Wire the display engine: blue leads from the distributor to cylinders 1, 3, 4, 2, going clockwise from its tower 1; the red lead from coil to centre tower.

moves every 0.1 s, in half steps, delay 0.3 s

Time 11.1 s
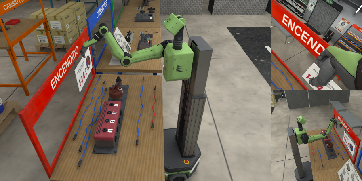C536 R409676604488599495402487487049t515515625i521579625m504579625r488579622e475693617

hold
hold
hold
R496532502
R492568503500500498500
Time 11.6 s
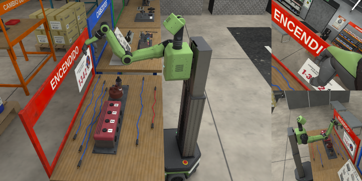C536 R410676606488599495401487489049t515515625i521579625m504579625r488579622e476693619

R488592503500500496500
R488600503500502496500
R490604503499502494500
R494604503499502494500
R498604502500502496500
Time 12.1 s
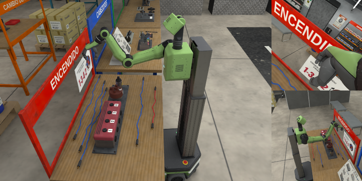C536 R408691607490599495401489489049t515515625i521579625m504579625r488579622e479707619

R500606502500502496500
R504604504499502494500
R508604503499502494500
R512604503500500496500
R517604504500500496500
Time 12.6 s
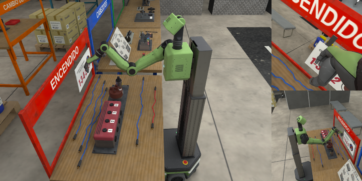C536 R407722608495600494401495491049t515515625i521579625m504579625r488579622e487724620

R519602506499502494500
R521602506499502494500
R523602506502502496500
R523602508502500496500
R521602510502502496500
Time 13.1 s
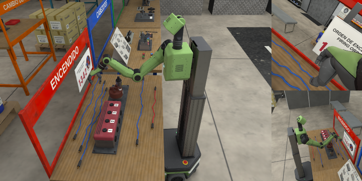C536 R412750609500600493400500492049t515515625i521579625m504579625r488579622e498739621

R511596513502502498500
R474566519504502502500
R436530522507500505500
R418494522507500507500
R422476520505500508500
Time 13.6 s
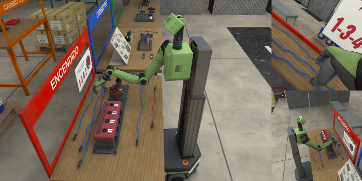C536 R414775612502600495400502493049t515515625i521579625m504579625r488579622e507747624

R439480514503502508500
R461500510
R480508506500500504500
hold
hold
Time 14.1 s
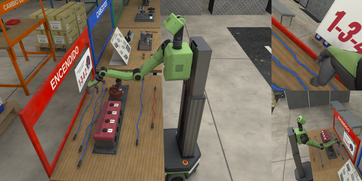C536 R397773616497600499400497494049t515515625i521579625m504579625r488579622e494735626

R500498500500500500500
hold
hold
hold
hold
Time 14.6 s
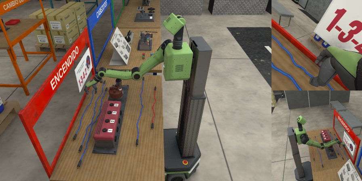C536 R395774617496600499400496494049t515515625i521579625m504579625r488579622e494735626

hold
R500502500
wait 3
R500518502t500510500i500491500m500491500r500491500
R500538502t500514500i500488500m500488500r500488500
R500546502t500513500i500488500m500488500r500488500
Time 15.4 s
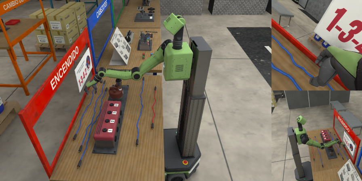C536 R395775617496600499400496494048t515515625i521579626m504578625r488579622e494735626

R498544500t500512500i500487500m500487500r500487500
R500534500t500510500i500488500m500489500r500489500
R500522500t500504499i500497499m500498499r500494500
R500512500t500502500i500496500m500497500r500497500
Rt500503499i500497499m500498499r500498500
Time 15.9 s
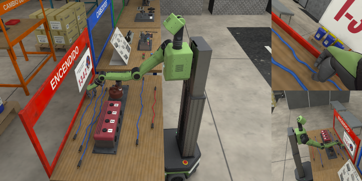C536 R395785617496600500400496494011t515533625i521559626m504559626r488560622e494735627

Rt501507498i500494499m500496499
Rt501511497i500493498m500496499
Rt501511496m500497499r500495500
hold
Ri499495498r500495500
